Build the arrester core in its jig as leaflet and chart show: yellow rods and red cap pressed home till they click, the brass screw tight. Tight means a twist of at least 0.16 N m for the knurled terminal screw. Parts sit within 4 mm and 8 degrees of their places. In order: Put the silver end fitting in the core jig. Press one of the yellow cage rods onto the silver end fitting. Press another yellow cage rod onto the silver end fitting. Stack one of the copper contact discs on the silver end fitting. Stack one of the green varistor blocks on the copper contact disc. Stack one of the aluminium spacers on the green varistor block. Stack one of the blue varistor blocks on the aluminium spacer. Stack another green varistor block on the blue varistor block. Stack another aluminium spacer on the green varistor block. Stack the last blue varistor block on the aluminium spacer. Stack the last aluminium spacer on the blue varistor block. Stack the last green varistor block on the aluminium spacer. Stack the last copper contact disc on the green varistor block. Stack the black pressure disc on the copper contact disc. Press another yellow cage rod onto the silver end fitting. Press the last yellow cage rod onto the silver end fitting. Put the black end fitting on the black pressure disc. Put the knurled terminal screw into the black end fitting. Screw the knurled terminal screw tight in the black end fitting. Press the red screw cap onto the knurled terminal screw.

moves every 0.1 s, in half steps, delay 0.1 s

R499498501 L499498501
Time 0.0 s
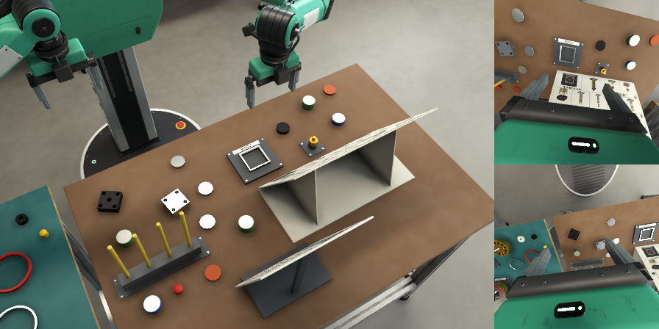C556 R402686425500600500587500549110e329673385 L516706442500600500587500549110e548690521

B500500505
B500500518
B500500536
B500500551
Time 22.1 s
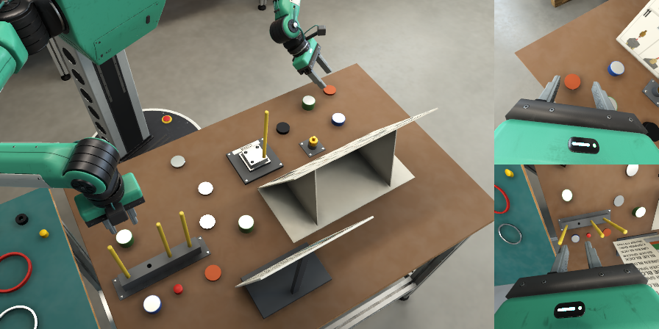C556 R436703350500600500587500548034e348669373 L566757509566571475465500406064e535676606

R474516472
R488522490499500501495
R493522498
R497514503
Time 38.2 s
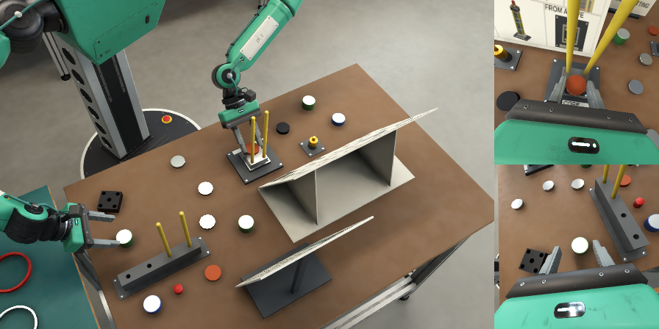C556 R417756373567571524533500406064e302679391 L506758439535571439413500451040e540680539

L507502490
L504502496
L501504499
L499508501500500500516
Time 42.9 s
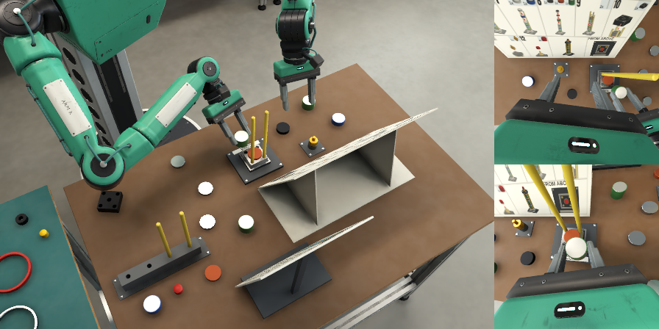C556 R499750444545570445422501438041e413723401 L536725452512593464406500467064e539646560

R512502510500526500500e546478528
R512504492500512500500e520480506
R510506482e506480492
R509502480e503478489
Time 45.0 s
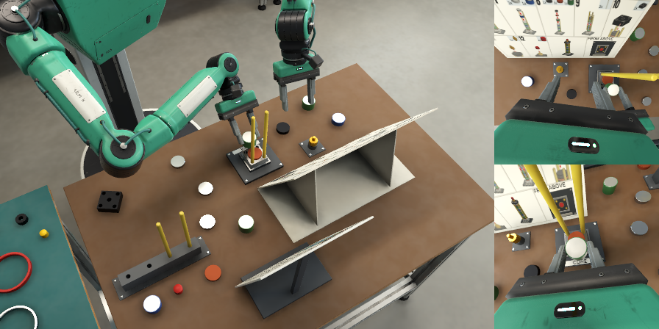C556 R504752442534571438412500452041e425715406 L536725452512593464406500467064e539646560

R512504475e506462486
R512506478e506468489
R509506483e504476493
R505504490e504482496
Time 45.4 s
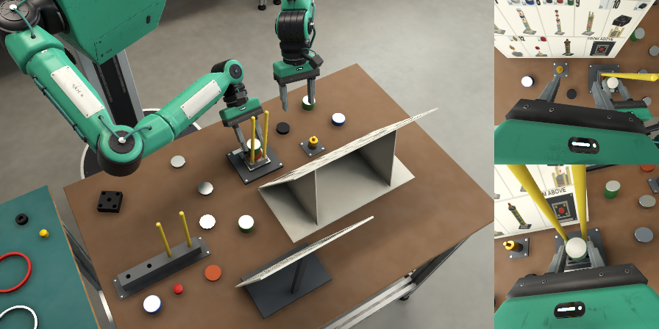C556 R507754437534571438412500452041e426708403 L536725452512593464406500467064e539646560

R500500494e506480497
R499504499e507482499 L497498500
R497508500500500500515e506488500
R497506500e504494502
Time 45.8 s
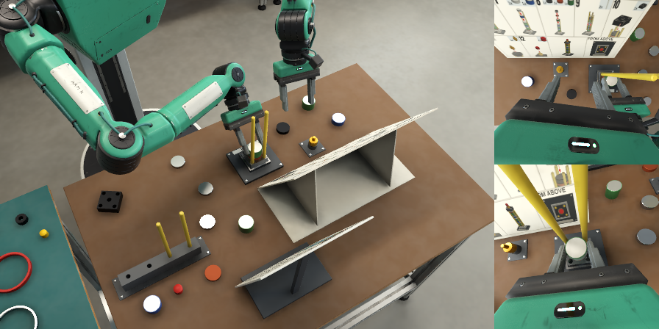C556 R507755436534571438412500452042e427704402 L536725452512593464406500467064e539646560

Re503494500
hold
hold
hold
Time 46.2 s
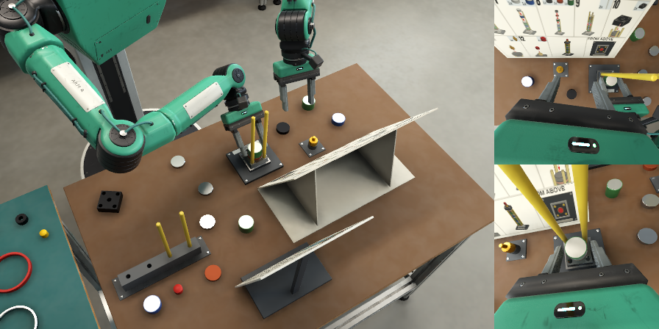C556 R507756436534571438412500452056e428702402 L536725452512593464406500467064e539646560

R487488518e510486505
R474478533e518464505
R459468533500494500500e513440493
R449466515500486500504e498422477
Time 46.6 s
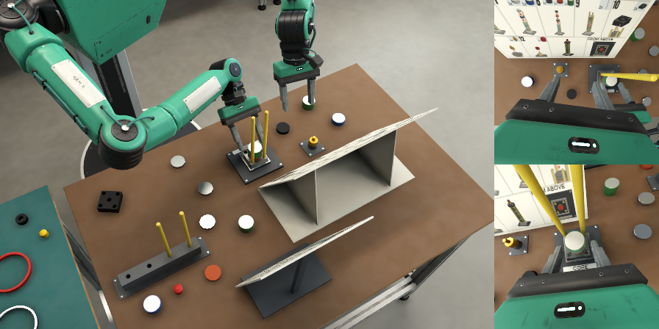C556 R504753440534571438413500451056e430699402 L536725452512593464406500467064e539646560

R438468476500476500500e466402449
R431474436500468500500e422406420 L493500498
R426476410501462501500e377428402 L473504495497502500500
R421474404501460501500e346446403 L449512490493508498500e500502489
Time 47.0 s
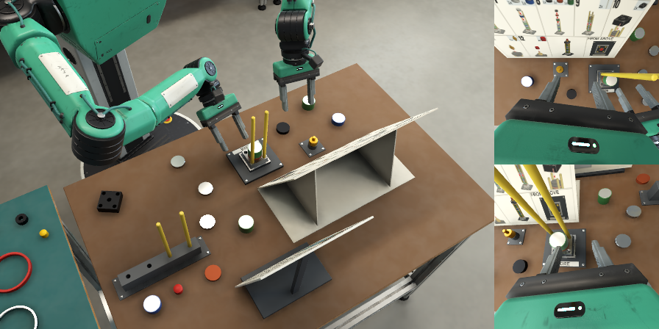C556 R492747434546570445424500436060e423681393 L535726452512593464406500467064e539646560

R419472406501458501500e326452414 L418522486489514497500e501504480
R421470407501458501500e311452431 L393530483486518497500e502510470
R421474407501458501500e298462452 L376540482483520499500e504524463
R422472406501456499504e291470474 L370538479483522499500
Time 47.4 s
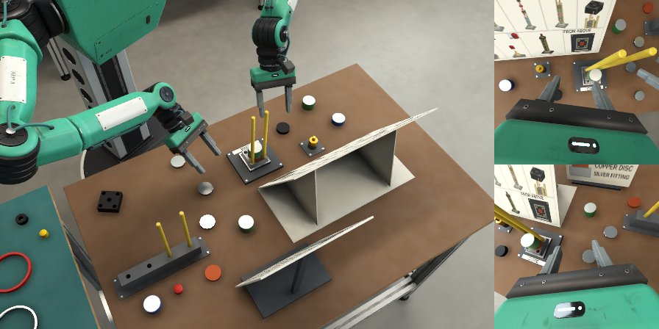C556 R475742414559571462447499416060e388670375 L517731449509589455403499477064e539647557

R422474409501456499500e289492495 L369538481483524499500
R422474411501458499500e297514515 L369538481482524498500
R427474417500462500500 L380536481483520499500
R434476424500464500500 L392534484484518501500
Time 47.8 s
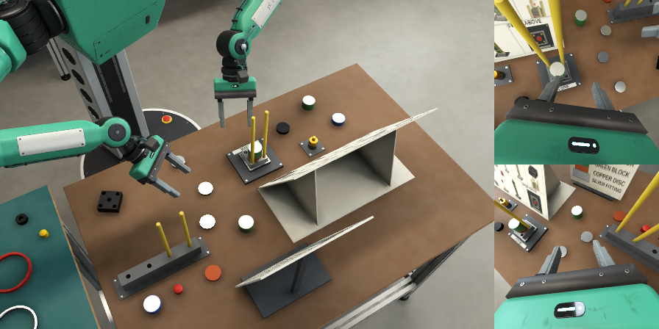C556 R459737395568571482474500403064e344668373 L490740445502583444400498494064e539654546

R445478430500466500500 L404528486486516500500
R454486434499470499500 L414526490487516498500
R459490437499472499500 L420524491489514500500
R462496437500472500500e464526515 L420524491489514500500
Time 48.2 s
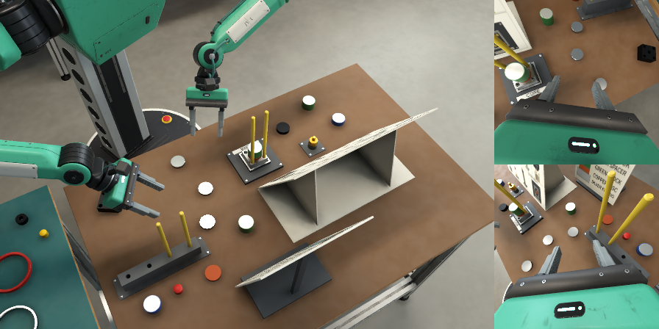C556 R447734380571571498497500400064e321667381 L471746442495577437400499506064e538667535

R470506430499468501500e483534505 L425522491489514500500
R474518423499464501500 L428520491489512500500
R486524415500462500500 L441522493492510500500
R494534404500460500500 L456526497494508500500
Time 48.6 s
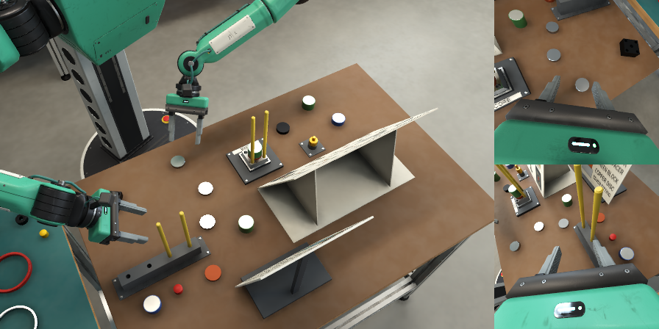C556 R440736364569571514520500402064e316672383 L455751439489572432401500515064e535678526

R499546394499458499500 L476528498
R502550388499456499500e604542465 L490528501497502500500e496520493
R502548394499458499500 L497522503e497528503
R500544412500466500500 Le498520504
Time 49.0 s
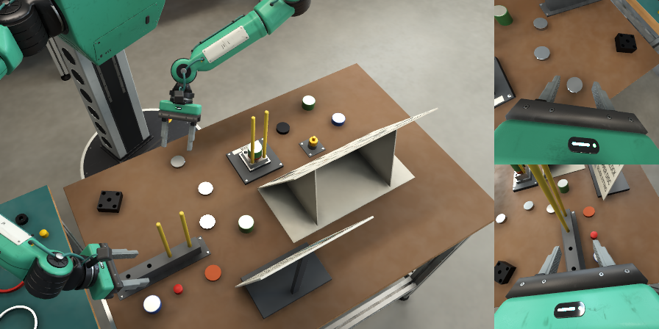C556 R440745341562571535549500413064e332677376 L451757439488571430402500518064e532685522

R501534434497474500500 L498502504
R500528462497484500500
R498528483499492501500
R497526494
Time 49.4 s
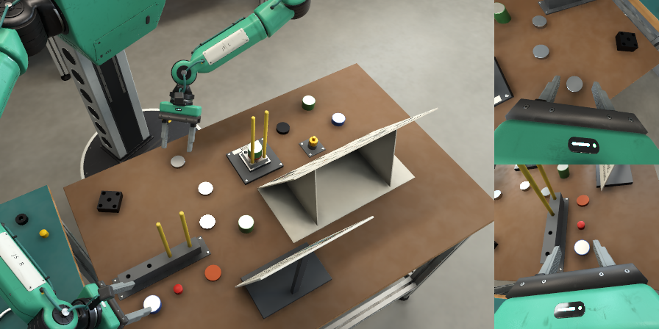C556 R440753329555570545563500422064e351684373 L450758439488571430402500518064e532688522

R500520500
hold
R500502503
hold
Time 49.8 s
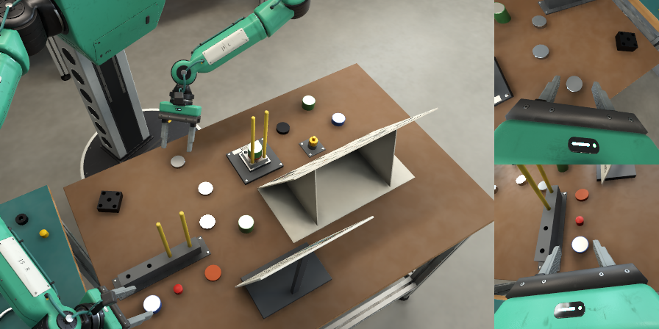C556 R440757329555570545563500423064e354687373 L450758439488571430402500518064e532688522

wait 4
R501494504 L503498503
R503494506
L501498504
hold
hold
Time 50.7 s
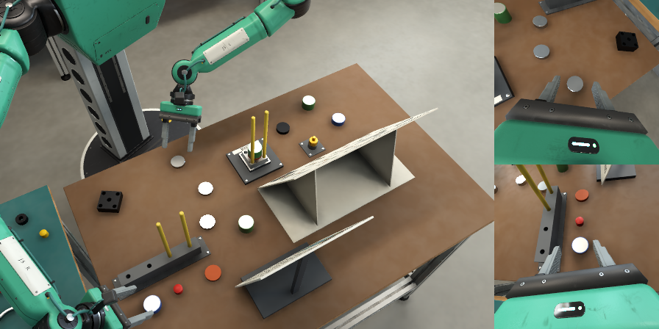C556 R440757329555571545563500423064e354687373 L451758439488571430402500518064e532688523

L499518499
L499536496
L499544493
L497538491
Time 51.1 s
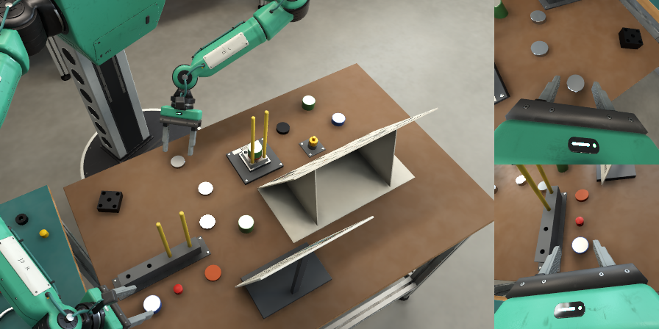C556 R440757329555571545563500422064e354687373 L450763438488571430402500518064e532691522

L496532490
L497526491
L499514496
L500504500
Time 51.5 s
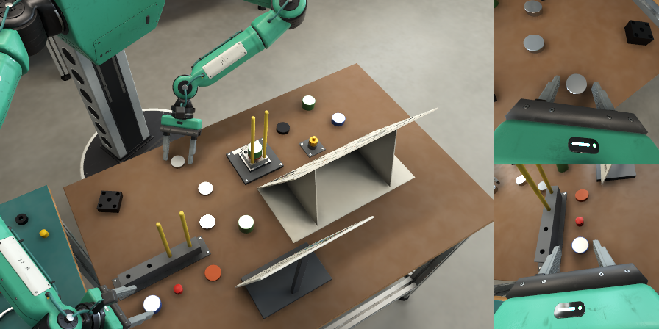C556 R440757329555571545563500423064e354687373 L450769436487571430402500518065e530696521

hold
hold
L501500501500500500460
L501500501500500500460
L501500501500500500463
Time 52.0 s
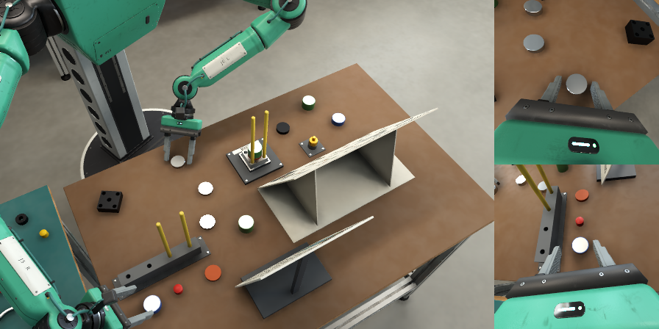C556 R440757329555571545563500423064e354687373 L450769436488571430402500518048e530697521

hold
L497500503
hold
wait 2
L500480503
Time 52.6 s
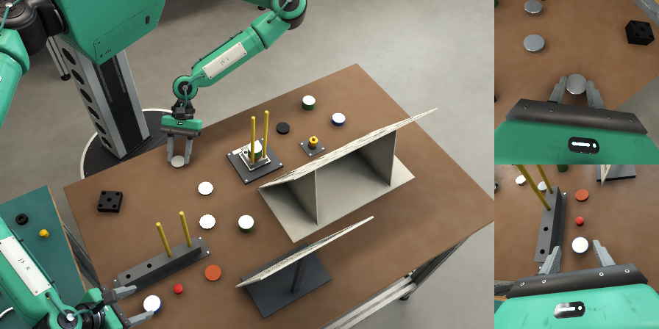C556 R440757329555571545563500423064e354687373 L450769436488571430402500518040e530697521

L507456504500498500500
L534438509500488500500
L563436520500474500500
L595446531500462500500
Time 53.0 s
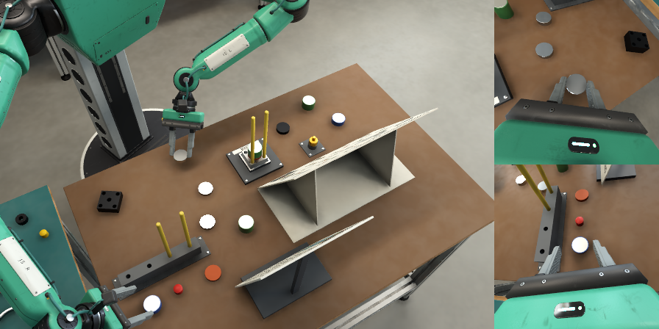C556 R440757329555571545563500423064e354687373 L455761437492571430401500512040e532691522

L618460537500454500500
L628468539500450500500
L629468541500448500500
L619470539500450500500
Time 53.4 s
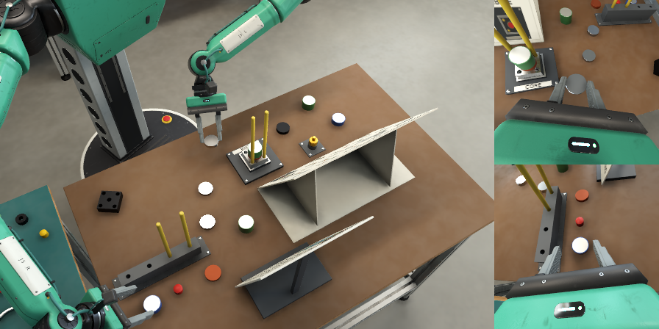C556 R440757329555571545563500423064e354687373 L479752444514571431402500479040e538686537

L604476534500456500500
L577482521499470499500
L554490507499480499500
L533498497
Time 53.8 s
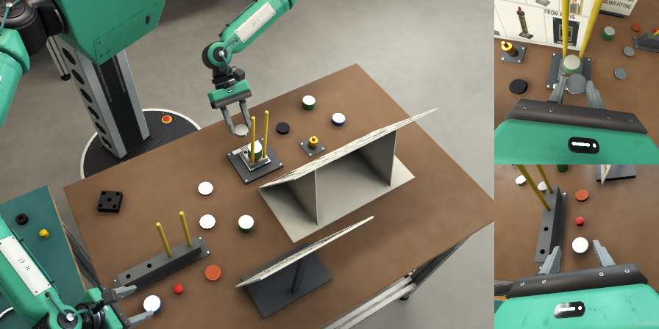C556 R440757329555571545563500422064e354687373 L498748449532571437411500454040e541683548

L522502488500494500500
L515504483
L510504485
L506502492
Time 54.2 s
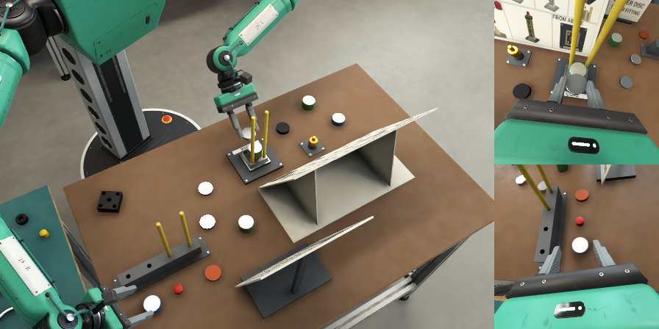C556 R440757329555571545563500423064e354687373 L503749446535571439413500450040e541683548

hold
hold
L504498493
L510500482
L514502474
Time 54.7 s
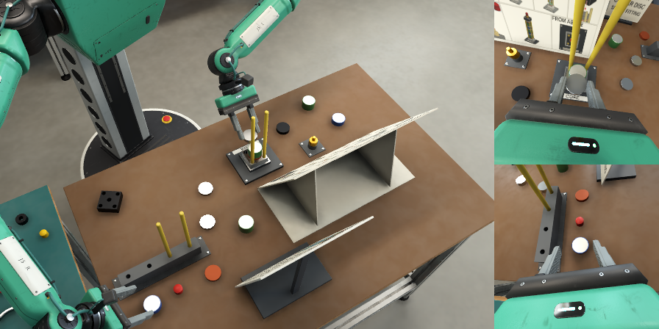C556 R440757329555571545563500423064e354687373 L504749444535571438413500450040e541683547

L514504474
L515504478
L512504483
L506502492
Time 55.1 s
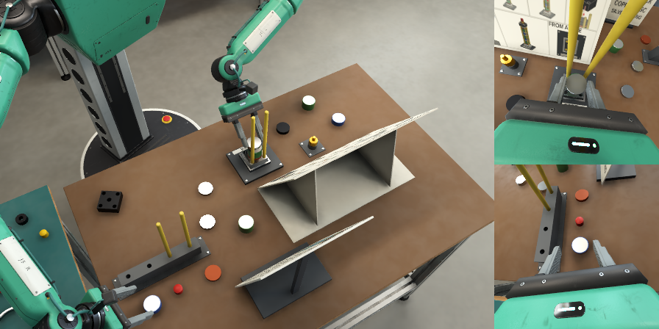C556 R440757329555571545563500423064e354687373 L506750438535571439413500450040e540683544

L503502497
L500506500
L500508503500500500516
L500506503
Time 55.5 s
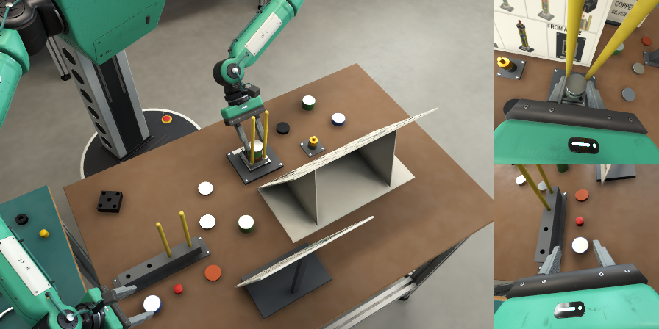C556 R440757329555571545563500423064e354687373 L507751437535571438413500450040e540684543

hold
hold
hold
hold
R508510506
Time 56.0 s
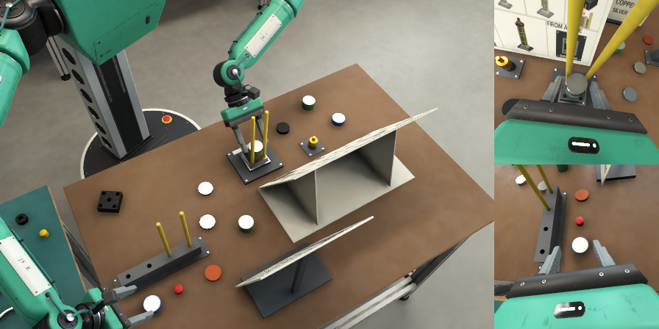C556 R440757329555571545563500423064e354687373 L507752437535571439413500450056e540684543

R518524508497498500500
R520532509
R513530507
R508528509
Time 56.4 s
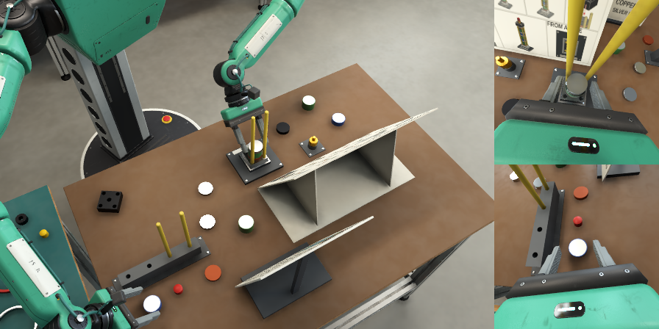C556 R443762330554571545564500423064e357689373 L508752437535571439413500450056e540684543

R505524509
R503514506
hold
hold
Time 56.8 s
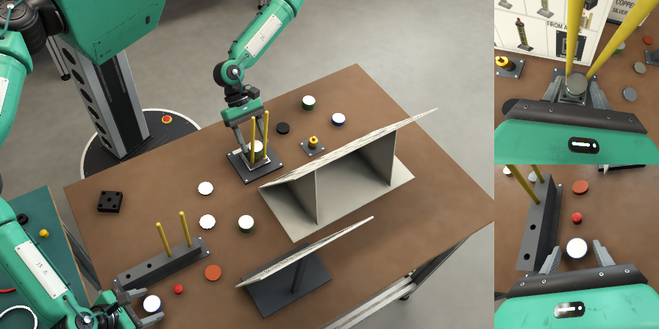C556 R444767330554571545564500423064e360692373 L507752437535571439413500450056e540684543

hold
R500496503500500500460
R500496503500500500460
R500496503500500500460
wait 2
R498498504500500500477
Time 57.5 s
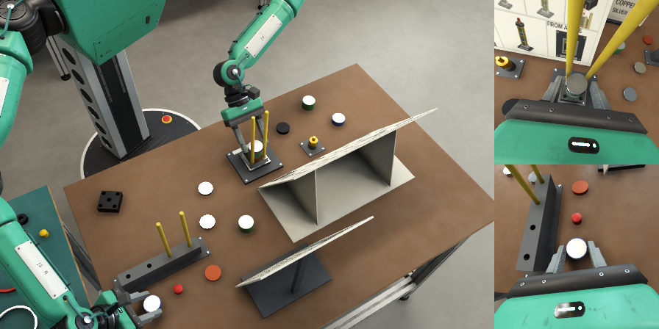C556 R444767330554571545564500423042e360692373 L507752437535571439413500450056e540684543

hold
hold
R500498503
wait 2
R500474506 L490490518
R498450513 L482480536
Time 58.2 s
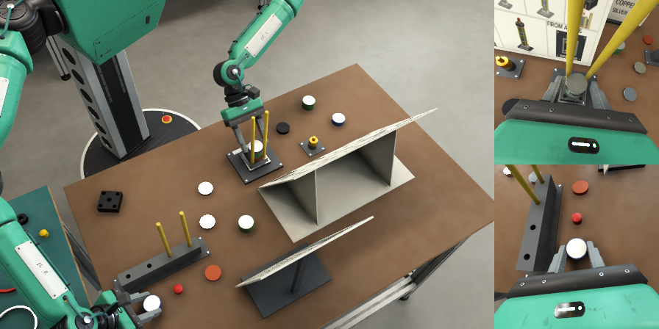C556 R444767331554571545564500423041e360692373 L507752437535571439413500450056e540684543

R495430541e453452494 L483472560
R491428575e426448501 L495474576500498500505
R490436606 L527486584500494500500
R489450626 L558498585500492500500
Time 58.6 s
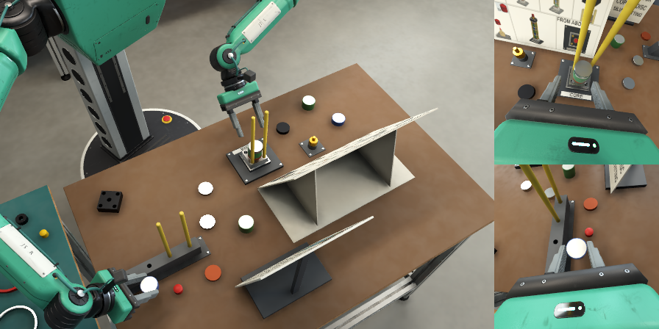C556 R443754341554571544564499423041e349684373 L505747450535571439414500450061e542682551

R490458636501500499500 L581506589500492500500
R493458636501504499500 L586506592501492499500
R507464633501514499500 L588506596501490499500
R524470628501526499500e469480510 L584506594500490500505e481486617
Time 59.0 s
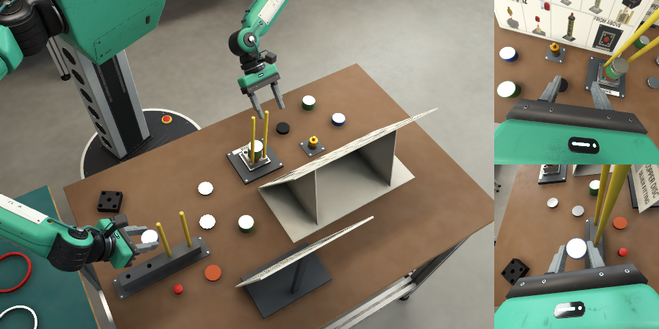C556 R442746368556571543562499421041e331678376 L522748468539571441417500445061e543680575

R539480606500534500500 L574506581500492500500e479486600
R547488585500538500500 L564504568499492499500e478490579
R547494571501540499500 L556504560
R542496562501536499500 L544502549500496500500
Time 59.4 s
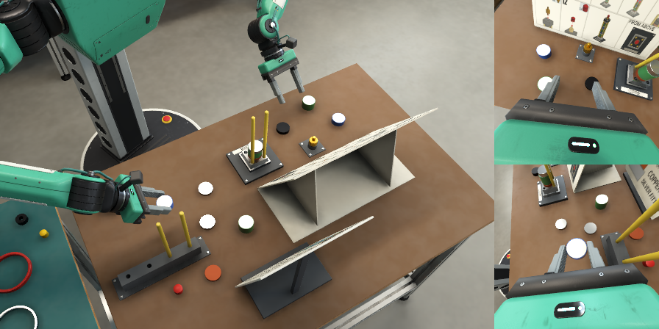C556 R451743388564571527540499408041e327674378 L537750484543570443420500440066e539678596

R537496553501532499500 L531502536500496500500
R534496548501530501500e543498487 L525502529501496499500
R535498546501530501500e543522487 L523502528501496499503
R537500548500534500500e550538486 L520502525
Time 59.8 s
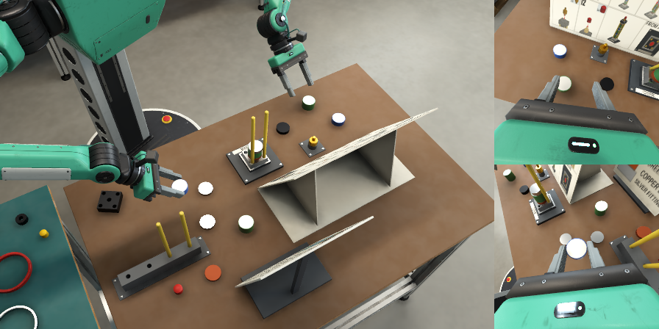C556 R460743399569571512518500402041e335670375 L544751491544571445422501438066e535677606

R545498557500540500500 L516508520500498500496
R552496564499546499500 L512514516
R559498571499552499500e633554493 L508518512
R568498581499560499500e674556504 L504522507
